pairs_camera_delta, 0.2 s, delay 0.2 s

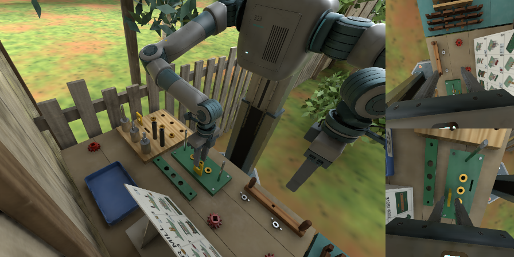R 30 137 759, -9 75 66, 73 -40 55, 32. L 286 131 479, -9 74 66, -73 40 -55, 70. Base. Camera 683, 9 -75 -66

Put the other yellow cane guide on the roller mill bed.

R: position x=-51 y=-78 z=+2 rotation rx=+0.0 ry=-0.1 rz=+0.1 | L: position x=+0 y=+0 z=+0 | base forward=+0 left=+0 turn_left=+0.0
